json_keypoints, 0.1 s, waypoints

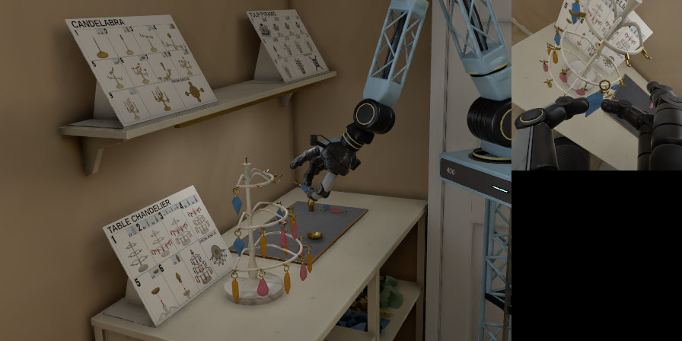R 592 -125 316, 51 -44 -74, -25 -90 36, 18, tips 0 -25 158, 30 95 176, 0 17 161, -30 95 176. Base. Camera 1190 1319 788, -29 -92 -26, -95 31 -5
{"arm": {"points": [531.6, -71.6, 404.7, 597.2, -107.9, 309.1, 587.5, -142.0, 323.0], "thumb": [0.0, -24.5, 158.0], "index": [30.3, 94.6, 176.5], "middle": [0.0, 16.9, 160.5], "ring": [-30.3, 95.1, 175.8]}, "base": [0.0, 0.0, 0.000]}

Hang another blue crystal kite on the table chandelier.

{"arm": {"points": [548.9, -48.2, 407.1, 618.3, -98.0, 321.9, 609.8, -118.6, 330.4], "thumb": [0.0, -17.6, 154.8], "middle": [0.0, 6.1, 155.3], "ring": [-30.3, 95.6, 175.9]}, "base": [0.3, -0.1, -0.001]}
